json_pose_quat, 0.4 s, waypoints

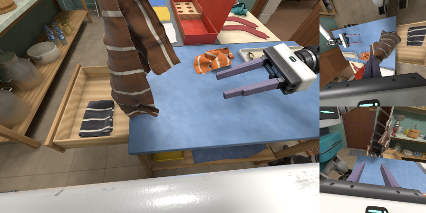R 387 -214 973, 5 92 -39, 100 -5 0, 62. L 410 46 1230, 21 -45 -87, 4 89 -46, 1. Base. Head -5 56. Camera 141 -6 1250, 56 -5 -83, -9 -100 0
{"right": {"position": [0.387, -0.214, 0.973], "rotation": [0.378, -0.606, -0.574, -0.401], "gripper": 0.062}, "left": {"position": [0.410, 0.046, 1.230], "rotation": [0.106, -0.007, 0.966, -0.235], "gripper": 0.001}, "base": [0.000, 0.000, 0.000], "head": [-0.087, 0.977]}

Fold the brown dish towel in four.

{"right": {"position": [0.382, -0.212, 0.982], "rotation": [0.383, -0.603, -0.567, -0.410], "gripper": 0.065}, "left": {"position": [0.406, 0.050, 1.230], "rotation": [0.129, 0.085, 0.963, -0.222], "gripper": 0.000}}
